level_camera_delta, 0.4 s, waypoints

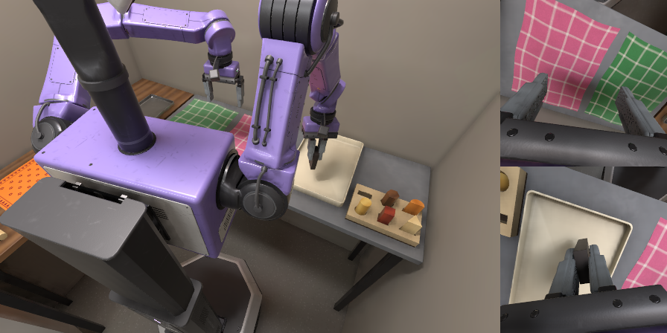R 192 565 533, -1 98 -20, -100 -1 0, 18. L -90 461 687, 0 100 0, -96 0 30, 94. Base. Camera 693, -2 76 65, 100 2 0

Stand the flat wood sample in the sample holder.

R631510433499403499482 L500499500500500500500 B500500500
